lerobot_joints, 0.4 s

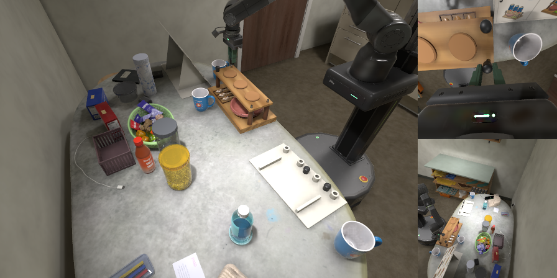R joints 35 56 65 0 59 -36, 521 -406 170, -1 1 -100, 1 -100 -1, 23. Torso joints 514. Base. Camera 1053 553 748, -25 -64 -73, -91 41 -5
{"j1.pos": 35.2, "j2.pos": 56.1, "j3.pos": 65.2, "j4.pos": 0.1, "j5.pos": 59.0, "j6.pos": -35.8, "grip.pos": 21, "t1.pos": 513.8, "forward.pos": 0.0, "left.pos": 0.0, "turn_left.pos": 0.0}

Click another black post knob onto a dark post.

{"j1.pos": 35.5, "j2.pos": 57.0, "j3.pos": 64.6, "j4.pos": 0.0, "j5.pos": 58.9, "j6.pos": -35.3, "grip.pos": 0, "t1.pos": 513.8, "forward.pos": 0.0, "left.pos": 0.0, "turn_left.pos": 0.0}
